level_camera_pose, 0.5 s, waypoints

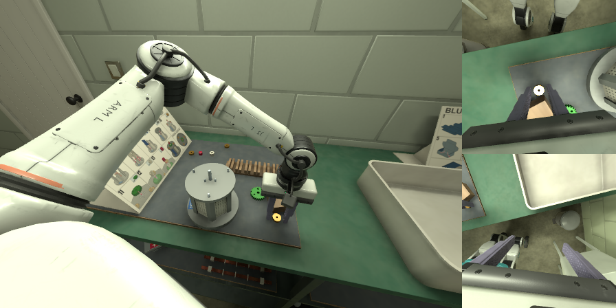R 462 200 -7, 0 100 0, 85 0 -53, 128. L 147 461 265, 0 100 0, -97 0 22, 41. Head 32 38. Camera 489, 0 62 79, 100 0 0
R615550248500600500585500447128 L537615316500600500403500522041 E500500

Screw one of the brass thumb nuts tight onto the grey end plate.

L537615316500600500403500522017
